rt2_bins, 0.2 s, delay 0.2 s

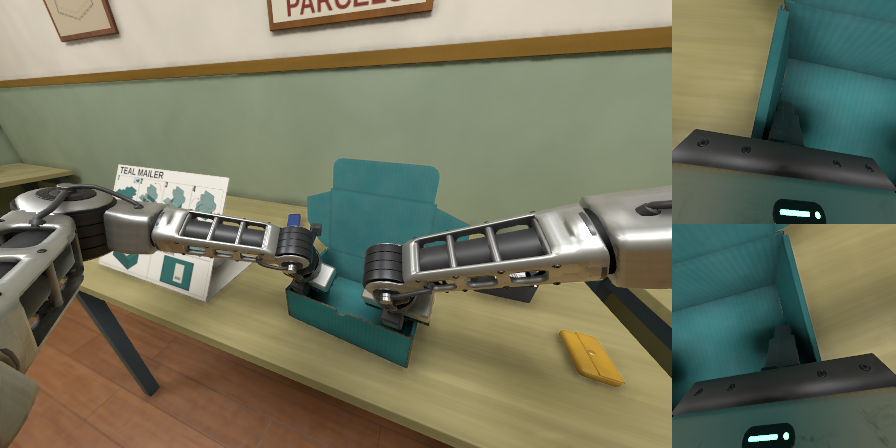R 475 18 39, 49 -17 -86, -16 -98 10, 0. L 502 227 24, 51 7 -86, -8 -99 -13, 0. Base. Camera 123 32 411, 83 32 -46, 36 -93 0

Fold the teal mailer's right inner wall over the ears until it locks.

0 128 123 122 128 128 128 255 128 128 128 128 128 128 255 128 128 128
